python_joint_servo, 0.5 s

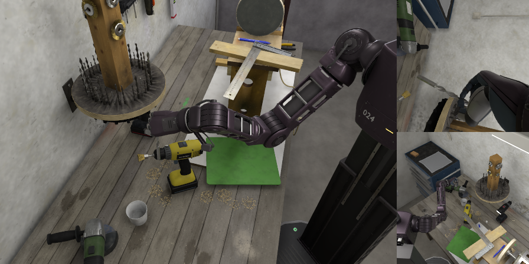R joints 37 7 -3 95 -37 -81 -23, 597 -324 1254, 4 -79 -61, 99 -6 14, 1, tips 15 27 90, 16 43 91, 6 38 52, -8 36 47, -18 35 42. Torso joints 920. Camera 784 274 1875, -33 -61 -72, -88 48 0
arm.servo_j([0.653, 0.119, -0.046, 1.666, -0.640, -1.416, -0.395])
arm.gripper.move(0.001)
arm.move_thumb(0.015, 0.027, 0.090)
arm.move_index(0.016, 0.043, 0.091)
arm.move_middle(0.006, 0.038, 0.052)
arm.move_ring(-0.008, 0.036, 0.047)
arm.move_little(-0.018, 0.035, 0.042)
torso.move(0.920)

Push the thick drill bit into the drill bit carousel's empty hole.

arm.servo_j([0.807, 0.242, 0.044, 1.503, -0.664, -1.261, -0.716])
arm.gripper.move(0.000)
arm.move_thumb(0.015, 0.030, 0.089)
arm.move_index(0.017, 0.038, 0.088)
arm.move_middle(0.006, 0.037, 0.053)
torso.move(0.921)
